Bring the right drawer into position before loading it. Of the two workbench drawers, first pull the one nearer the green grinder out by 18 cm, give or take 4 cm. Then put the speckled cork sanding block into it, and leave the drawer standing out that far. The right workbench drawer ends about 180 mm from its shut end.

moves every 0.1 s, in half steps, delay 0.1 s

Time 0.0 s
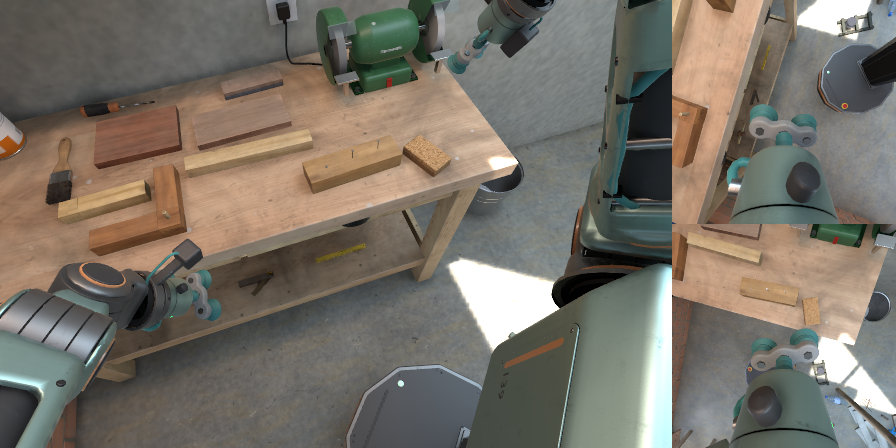C561 R550590374471591530569499572040e540512296 L448632294530589535539522410040e453544210

hold
R502504503502496499500 L502504503503498501500
R504510511504490495500 L504512511508496502500
R509516520507482492500 L508522521515492503500
R512522528508474486500 L509532532521488504500
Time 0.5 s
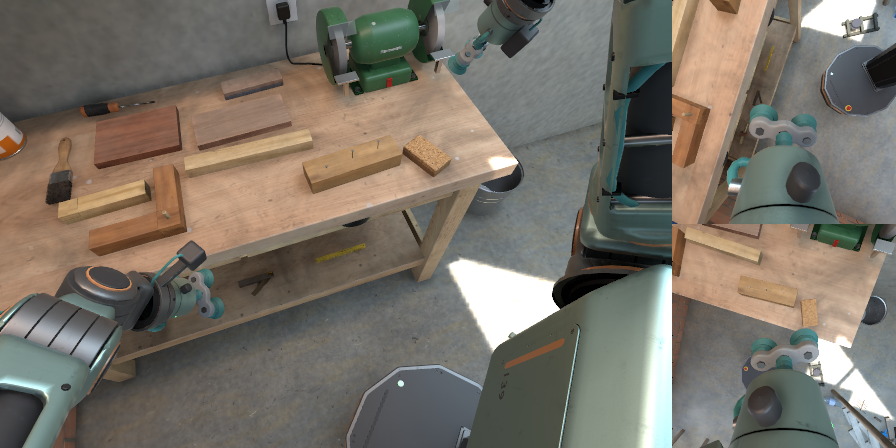C561 R550592375471591530565496576040e539512297 L448634295529588539541526412040e452545210

R514526531512470484500 L512538537526484505500
R514524531513468483500 L509536536529482506500
R513520527513468483500 L510534533531482505500
R510516522513468483500 L511534531531484505500
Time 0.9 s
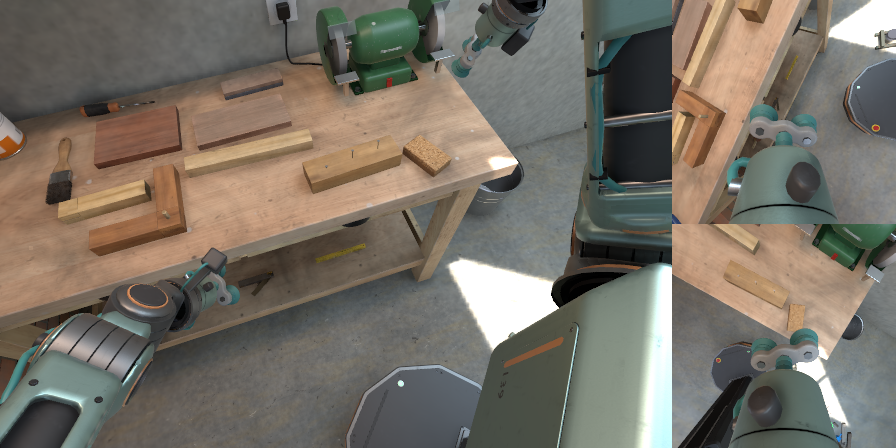C561 R553597382475592531546483587040e538513305 L450642303520579557549543424040e448552209

R508516518513468483500 L510534529530482503500
R508516518513468483500e484514521 L508532530530482503500
R509516516513468483500e482514520 L508532530530482503500
R508514514513468483500e484512516 L507532528531482505500
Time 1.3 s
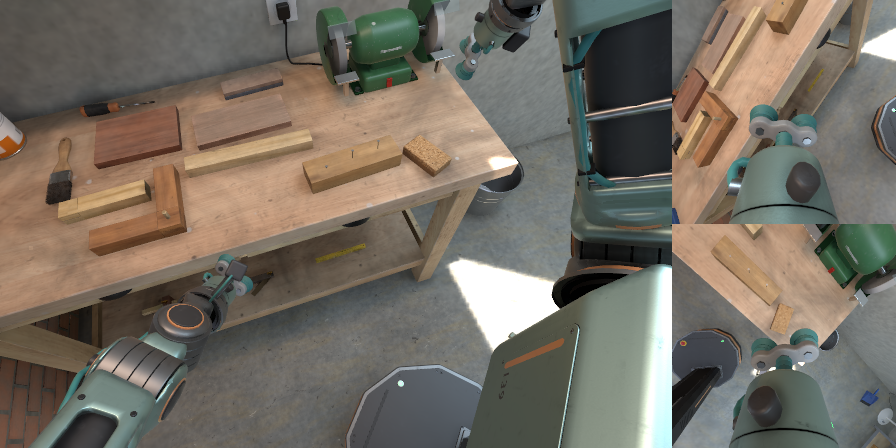C561 R555600386479591534520470593040e536516310 L453649310510565575556559441040e443562210

R506516510513470483500e485512511 L507532528531482505500
R507516508513470483500e486514508 L509532527530482503500
R507516505512470481500e485514506 L509532527530484503500
R506516503512468481500e483512507 L507532528533484504500
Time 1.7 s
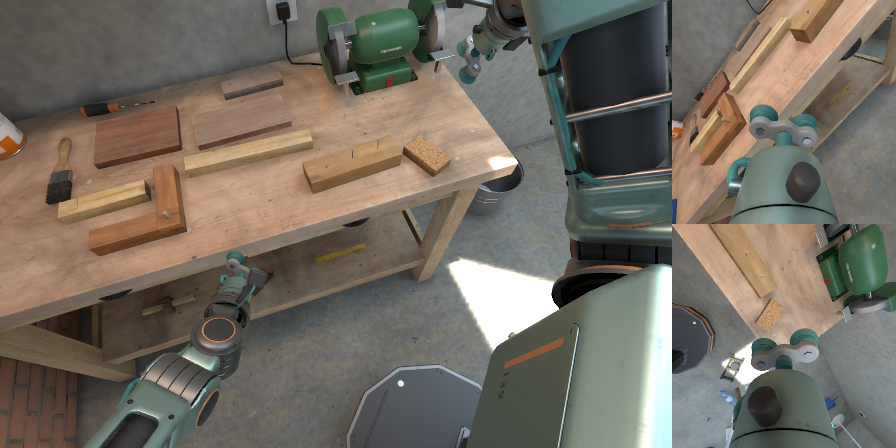C561 R556603388482591538498461592040e532519313 L454655315499551586560570460040e440577212

R504518502512468481500 L506534531533482504500
R504522500512470481500 L508536530530482503500
R505522497513470483500 L509538532530482503500
R504524495514470480500 L509538532531482505500
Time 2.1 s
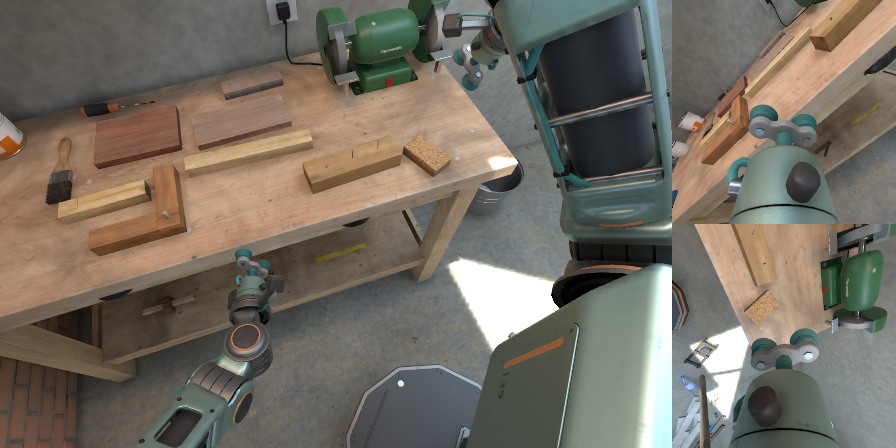C561 R558608388485589543468455583040e529521315 L456663322485528595561578487040e440596216

R504526495514470480500 L510538533531484505500
R503528494514470480500 L510540533531484505500
R503524494512476484500 L510534529526486505500
R503518494509482488500 L510524522518490503500
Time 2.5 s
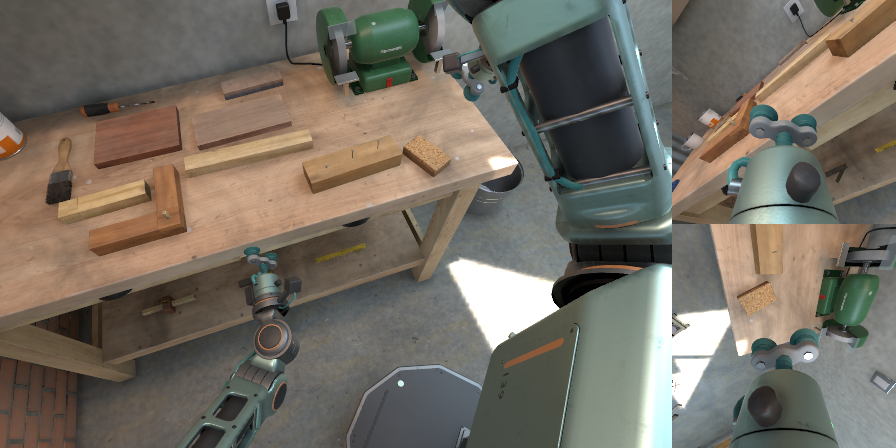C561 R558614387488587549444453569040e526524316 L458671329473507596559580511040e448618224

R503512494505490493500 L507512512511494503500
hold
L500502500
R500498500500500500500
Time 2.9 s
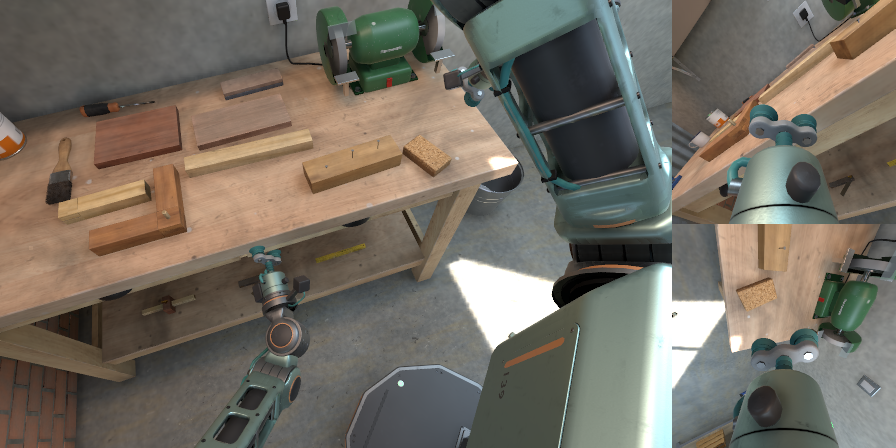C561 R559616386488586550438454563040e524526317 L459674332469500595557580518040e454627227

hold
R500504500 L500502500
R500514500e496518500 L500512500e499514498
R500526500e497532499 L500526500e499528498
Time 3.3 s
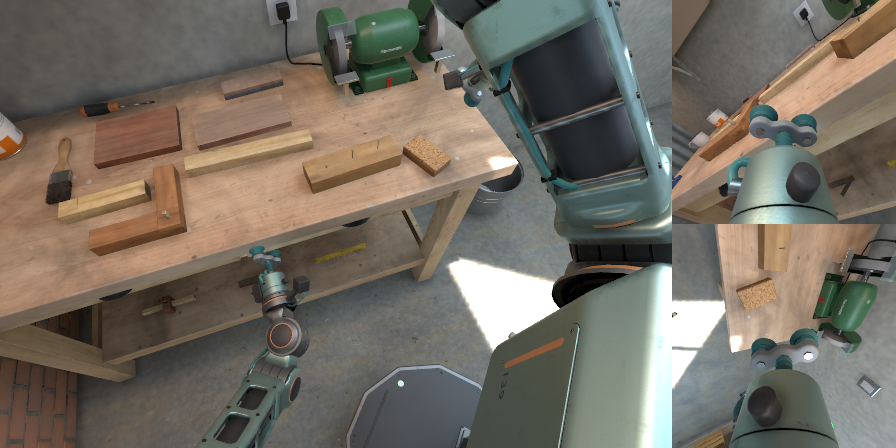C561 R559616386488586550438454563040e524526317 L459674332469500595557580518040e454627227

R498538501e499540498 L500540500e500540500
R498548501e499544505 L500548500e503546501
R500552500e498546508 L500550500e504548500
R502546499e499542503 L500544500e503544501
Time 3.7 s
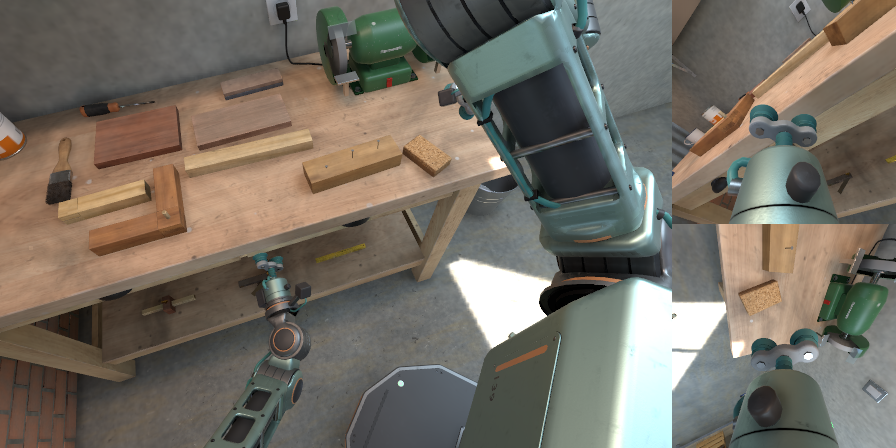C561 R558625387488586550438454563040e524534317 L459684332469500595557580518040e455636227

R502540499e500542500 L502542499e500542500
R499538498e499542498 L502540499e500542500
R499540498e500540500 L500540500e500540500
R500542500e501540502 L500542500e500540500
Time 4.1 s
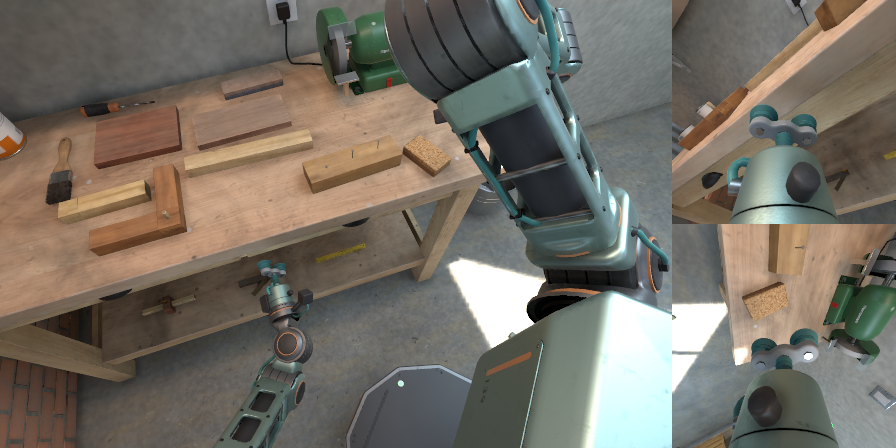C561 R559633387488586550438454563040e523543318 L459692332469500595557580518040e455645227

R501540502e500540500 L500540500e500540500
R500540500e499540498 L500540500e500540500
R499538498e499540498 L500540500e500540500
R501538497e500540500 L500540500e500540500
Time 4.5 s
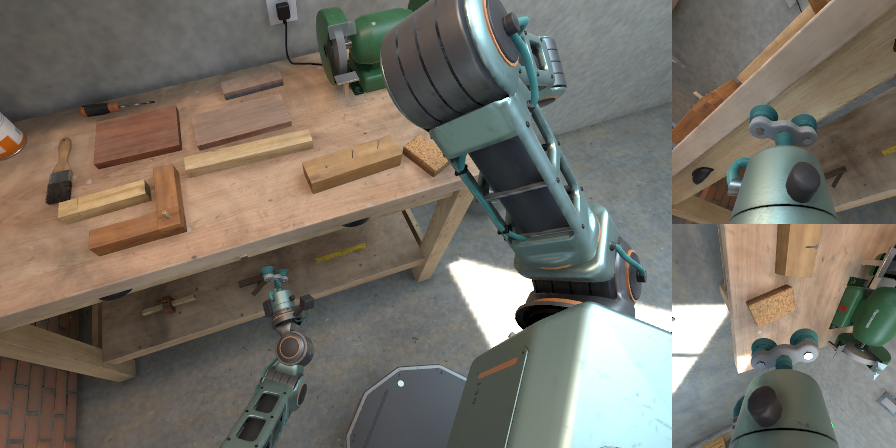C561 R559643387488586550438454563040e523552318 L459700332469500595557580518040e455654228

R502538499e502540499 L500536500e497538499
R500538500e502540496 L500536500e497538499
R500530500e501538490 L500530500e495534499
R500518500e502526492 L500518500e495520499
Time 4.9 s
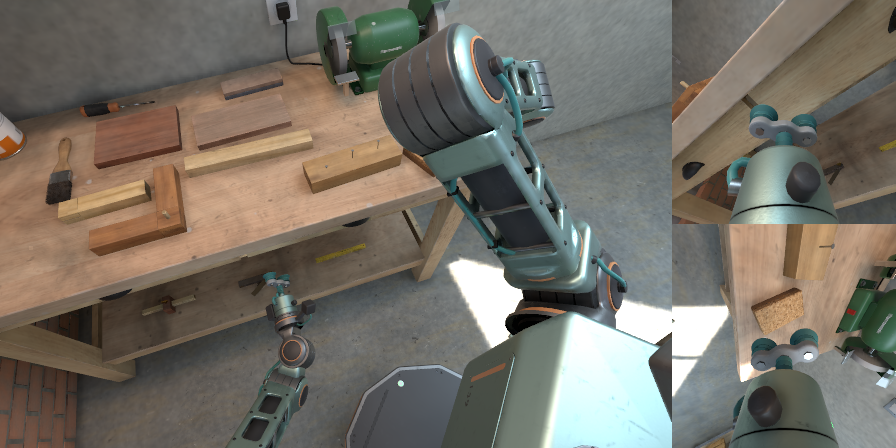C561 R559652387488586550438454563040e524561318 L459710332469500595557580518040e455662227

hold
L499500498
hold
hold
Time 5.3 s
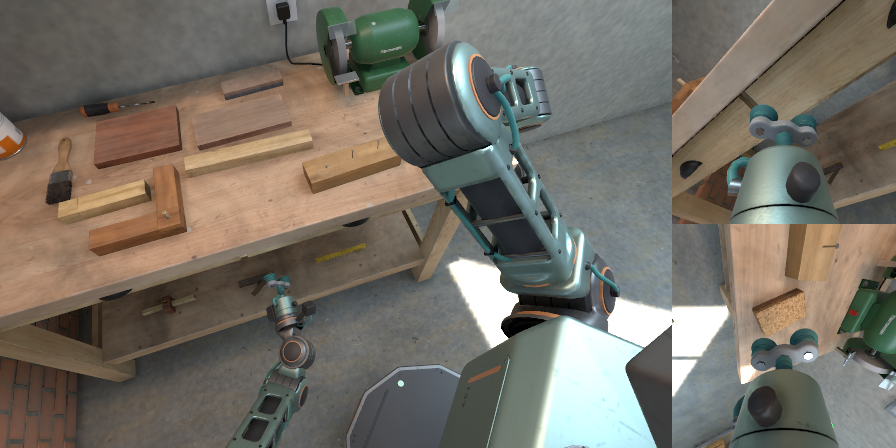C561 R559653387488586550438454563040e524564316 L459711332469500595557580518040e454665227

hold
L496502516
L490504538
L483508566
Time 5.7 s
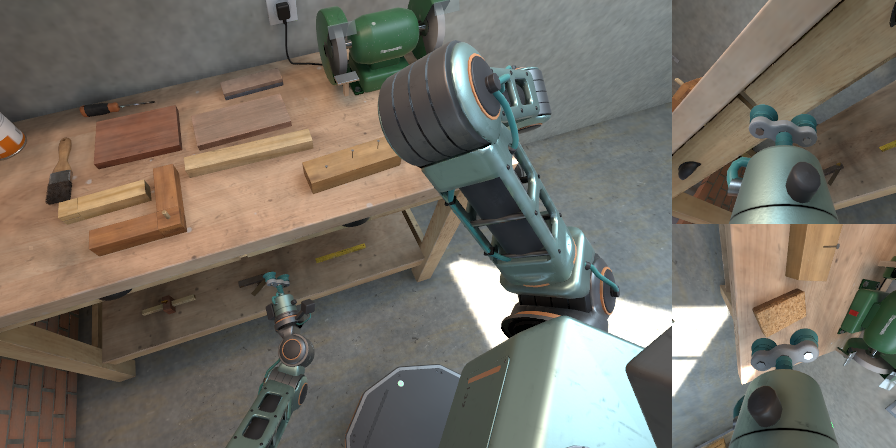C561 R559653386488586550438454563040e524564317 L458711334469500595557580519040e455665228

L477510583500500500460
L478508578499500498500
L482506561
L487504545
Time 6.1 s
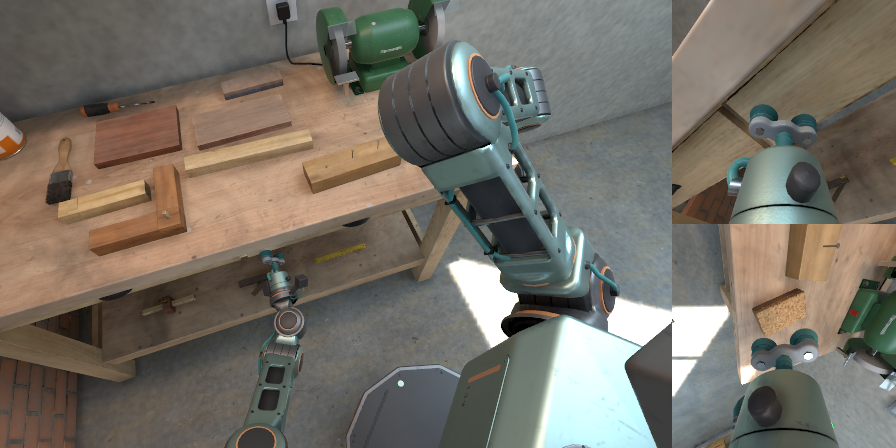C561 R559653387488586550438454563040e524564317 L453713350470500595557580519000e464669237

L490500534
L492500526
L494500517
L498500508
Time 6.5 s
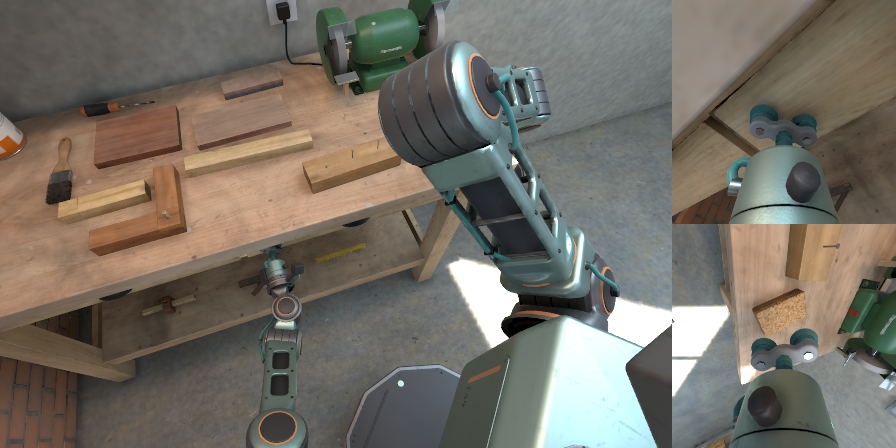C561 R559653387488586550438454563040e524564317 L451713357470500595557580518000e471672243

hold
L500500500
hold
L503500494
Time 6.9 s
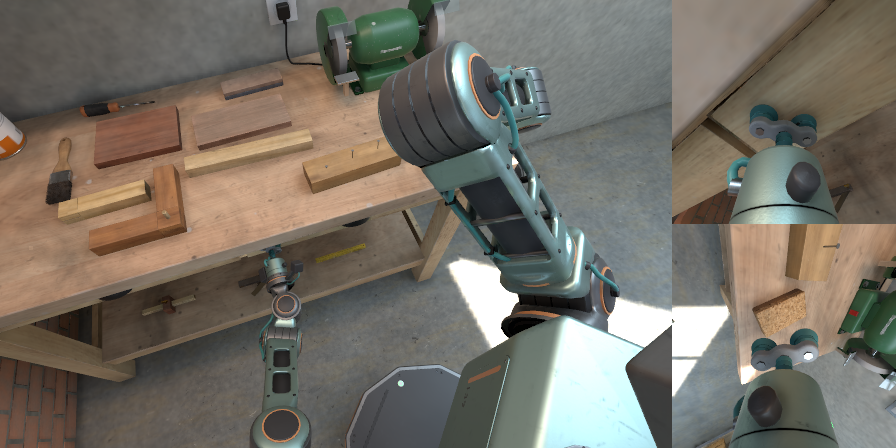C561 R559653387488586550438454563040e524564317 L451713358469500595557580518000e473672243

L504500484
L510500469
L516500456
R498500504495500499500 L519498441
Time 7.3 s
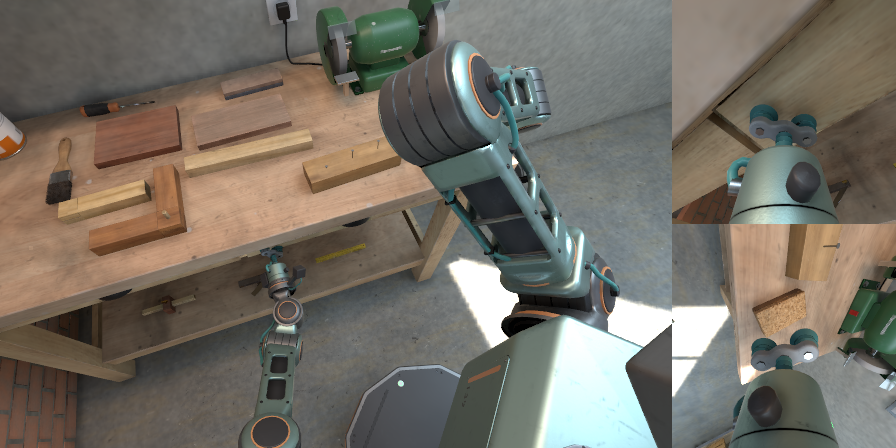C561 R559653387488586550438454563040e524564317 L453714353469500595557580518000e469671241

R498500508489500497500 L521500430
R496500516481500495500 L523500424
R493502523475500494500 L525500423
R493504527471500494500 L524500426
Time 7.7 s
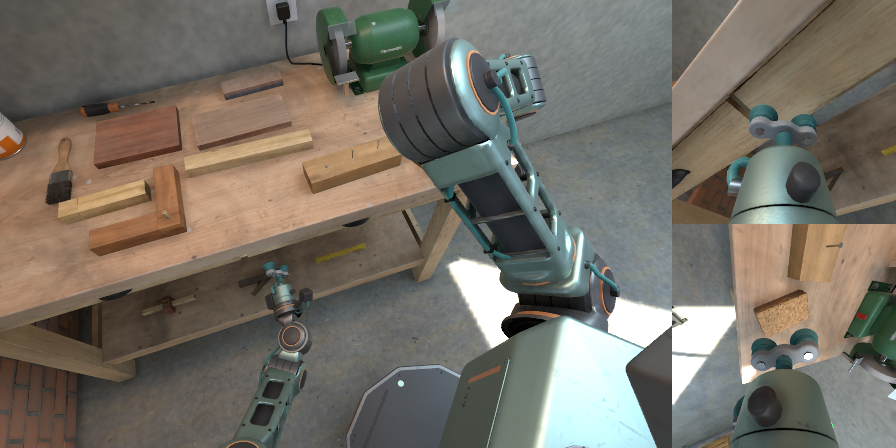C561 R558653389491591541437463568040e524564318 L457713338469501595557580518000e459667232

R493504527470500492500 L524502426
R491502528470498492500 L526500425
R491502528471500494500 L524500426
R493502527471500494500 L518500436
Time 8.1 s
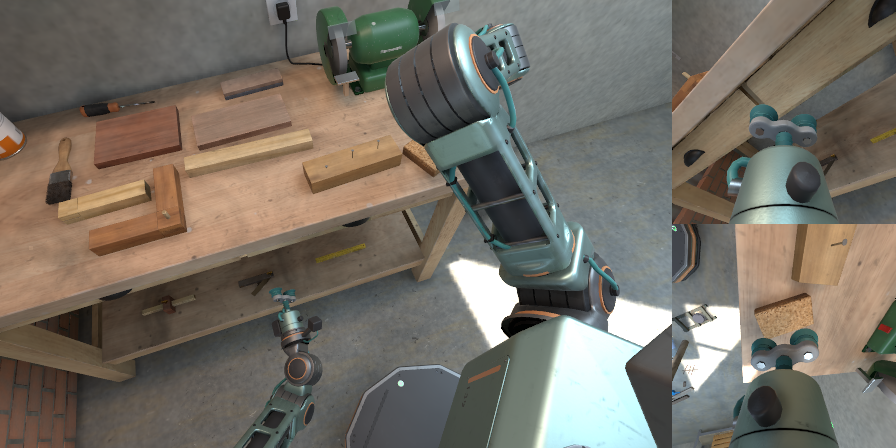C561 R556654395496598520435482574040e526566326 L463713322469501595558580518000e453666224

R492502526471500494500 L516500449
R495502519479500496500 L512500465
R495502512487500498500 L509500479
R499500505495500499500 L503500489
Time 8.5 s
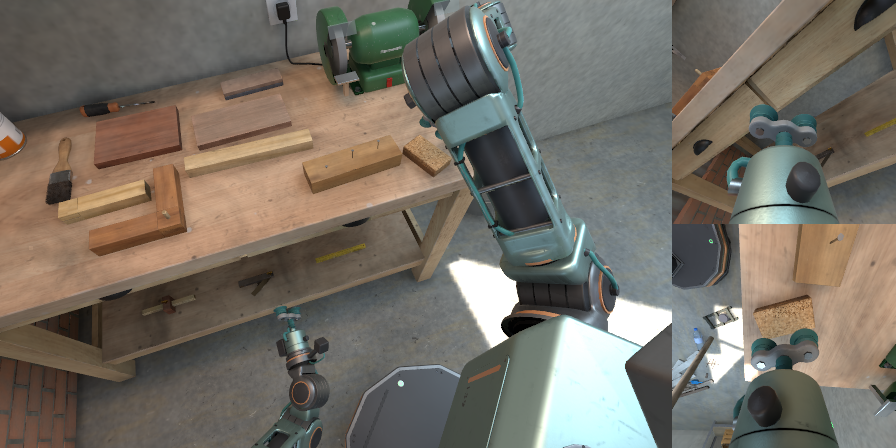C561 R555655400500600502435498576040e532567336 L466713312469501595557580518000e450666219

hold
hold
hold
L495500519500500500540
L486500540
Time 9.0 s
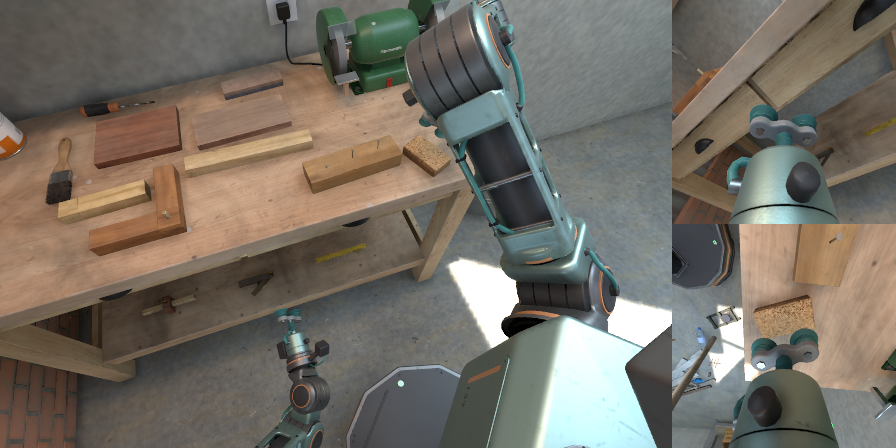C561 R555655401500600500435500576040e533567338 L466713311469500595557580518000e450667218

L477498567
L471498589
L466498601
L465498603
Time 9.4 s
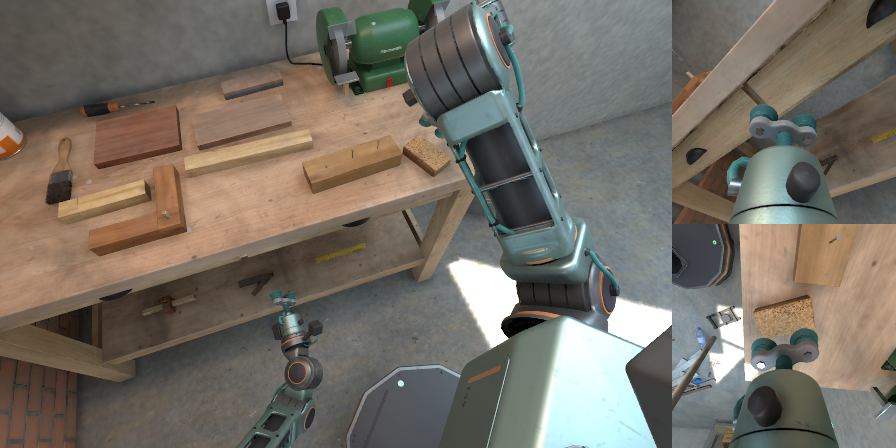C561 R555655401500600500435500576040e533567337 L462713324469500595557580519040e453666225

L466498601
L467498598500500500460
L472500583
L478500569
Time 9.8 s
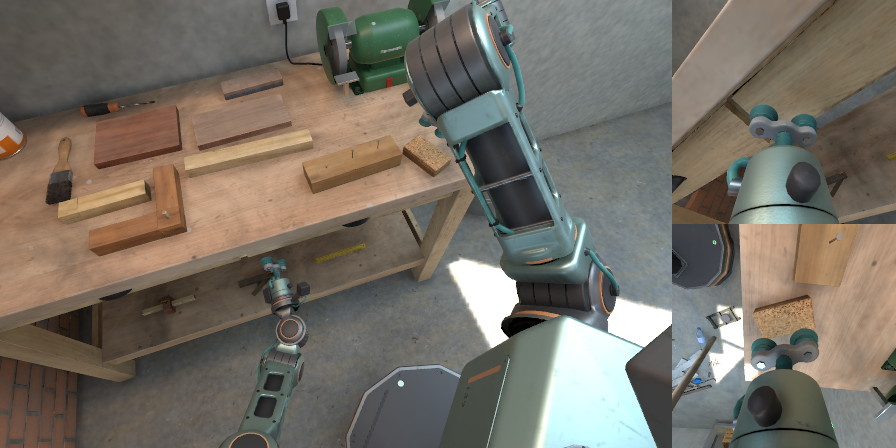C561 R555655401500600500435500576040e533567337 L454713346470499595557580519040e463668236

L484500551497498499500
L488500535
L492500526
L494500522
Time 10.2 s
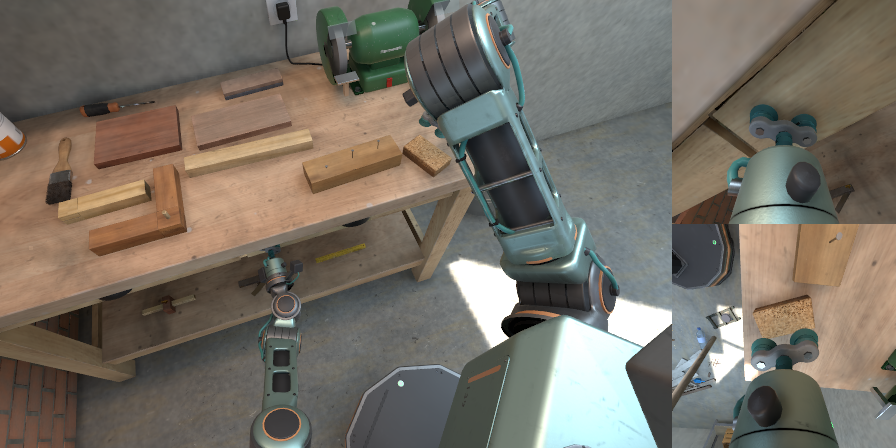C561 R555655401500600500435500576040e533567337 L450713358469500595557580519000e473672244

R498500501
hold
hold
hold
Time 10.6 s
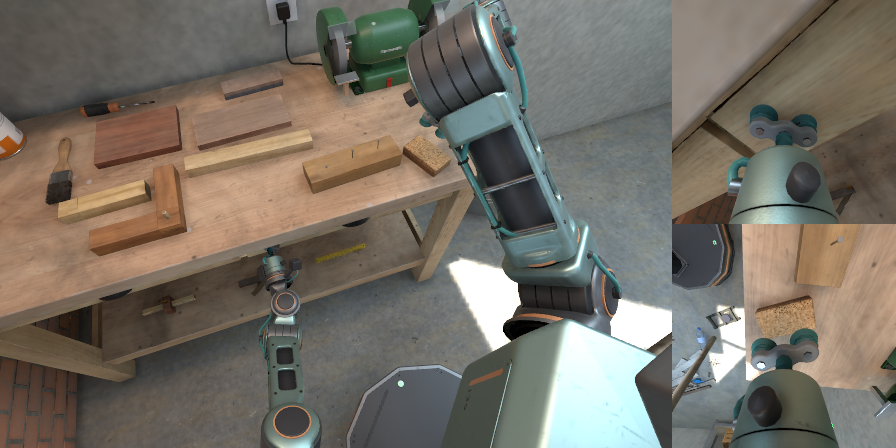C561 R555654400500600501435500576040e533567337 L450713359469500595557580519000e476673245

L499502510
L503502501
L508502482
L516502460
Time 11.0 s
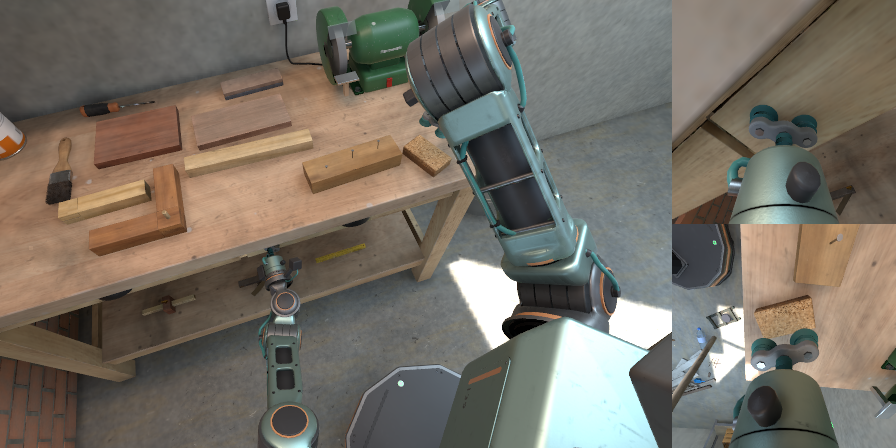C561 R555654400500600500435500576040e533567337 L450713359469500595557580519000e475672245

L524500435
L531500417
L530500416
L527502427
